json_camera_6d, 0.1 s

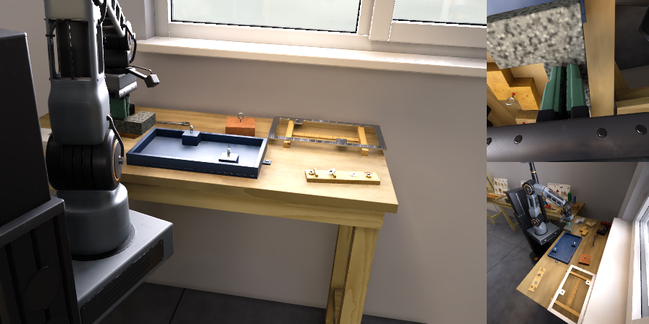R -311 -127 1143, -5 91 41, -23 39 -89, 4. Base. Camera 497, 4 -91 -41
{"arm": {"position": [-0.311, -0.127, 1.143], "rotation": [0.973, 0.134, -0.187, -0.225, 0.390, -0.893], "gripper": 0.004}, "base": [0.000, 0.000, 0.000]}

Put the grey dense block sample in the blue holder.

{"arm": {"position": [-0.253, -0.122, 1.135], "rotation": [0.979, 0.116, -0.167, -0.200, 0.390, -0.899], "gripper": 0.000}, "base": [0.000, 0.000, 0.000]}
